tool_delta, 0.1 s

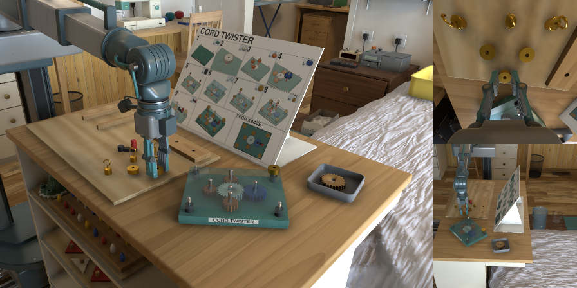R -121 400 689, 0 100 0, 58 0 81, 23. Base. Camera 430, 1 44 90, 100 -2 0

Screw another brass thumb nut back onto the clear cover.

R494497464500500486477 B500500500
